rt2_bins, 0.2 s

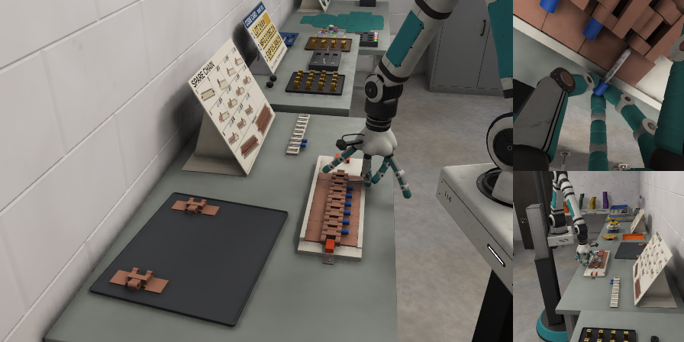R 223 -335 31, 2 -1 -100, -63 -78 -1, 10, tips 0 -13 147, 110 -36 132, 8 10 147, -7 10 147, -107 -35 134. Base. Camera 632 745 703, -9 -86 -50, -99 11 -2

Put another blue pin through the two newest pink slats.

0 130 127 129 128 128 128 255 128 128 128 128 128 128 128 128 128 128 128 128 128 128 128 128 128 128
